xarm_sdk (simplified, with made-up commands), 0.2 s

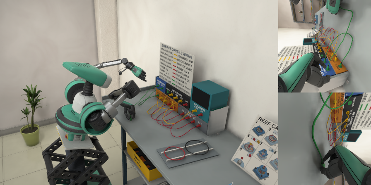R 401 -17 11, -20 -71 -67, 94 -34 7, 8, tips 12 31 124, 15 64 125, 7 44 74, -10 40 66, -21 39 60. L 656 243 173, 73 -8 -68, 11 99 0, 13, tips 15 -27 124, 15 -67 126, 6 -44 74, -10 -41 66, -21 -39 60. Base. Camera -250 -1397 948, 42 80 -43, 89 -46 0
right.set_servo_cartesian([400.7, -17.2, 10.9, 174.1, 47.3, 66.0])
right.set_gripper_position(69)
right.move_thumb(11.7, 31.1, 124.0)
right.move_index(15.1, 64.0, 125.5)
right.move_middle(6.7, 43.7, 74.2)
right.move_ring(-9.6, 40.0, 65.8)
right.move_little(-21.0, 38.8, 59.6)
left.set_servo_cartesian([655.8, 242.7, 173.0, -179.8, 47.1, 173.6])
left.set_gripper_position(117)
left.move_thumb(15.0, -27.0, 124.4)
left.move_index(15.0, -66.7, 125.6)
left.move_middle(6.2, -43.6, 74.4)
left.move_ring(-9.6, -40.5, 66.1)
left.move_little(-21.5, -38.9, 59.5)
base.move(0.0, 0.0, 0.0)

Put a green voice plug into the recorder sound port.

right.set_servo_cartesian([400.6, -22.0, 11.6, 174.3, 47.1, 66.4])
right.set_gripper_position(79)
right.move_thumb(18.1, 29.5, 124.9)
right.move_index(15.4, 63.4, 125.4)
right.move_ring(-9.7, 39.9, 65.7)
right.move_little(-20.7, 38.8, 59.7)
left.set_servo_cartesian([656.5, 242.4, 173.2, -179.8, 47.1, 173.6])
left.set_gripper_position(114)
left.move_thumb(14.5, -26.8, 124.4)
left.move_index(15.3, -66.7, 125.3)
left.move_middle(6.1, -43.1, 74.1)
left.move_ring(-9.6, -40.6, 66.2)
left.move_little(-20.9, -38.8, 58.9)
base.move(0.0, -0.1, 0.0)
